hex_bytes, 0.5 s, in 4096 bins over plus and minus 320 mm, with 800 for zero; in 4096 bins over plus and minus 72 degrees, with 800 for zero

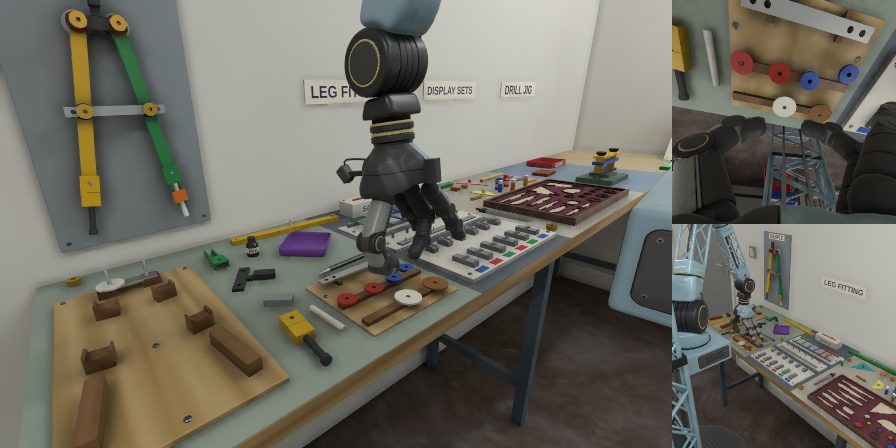R 94 227 472, 10 99 -9, 67 0 74, 42, tips 0 -34 157, 30 122 159, 0 32 160, -30 124 157. Camera 297, -1 33 95, 100 4 0

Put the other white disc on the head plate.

7F880A82D800800800B90800800800800800800800800800800800800
